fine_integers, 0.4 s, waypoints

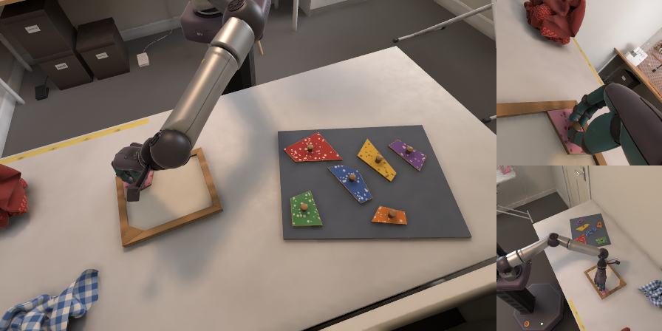R 683 -84 35, -3 -26 -97, -20 -95 26, 9, tips 15 33 125, 24 57 125, 6 58 125, -10 43 56, -22 42 51. Camera 982 320 614, -53 -17 -83, -17 98 -9
68257,-8414,3471,28623,-2920,-63,945,1498,3320,12453,2413,5734,12549,569,5796,12546,-1015,4266,5596,-2208,4216,5106

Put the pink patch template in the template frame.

68268,-8434,3556,28622,-2923,-57,2317,1494,2717,12461,2396,6505,12549,569,6552,12486,-1015,3966,5896,-2108,4016,5606
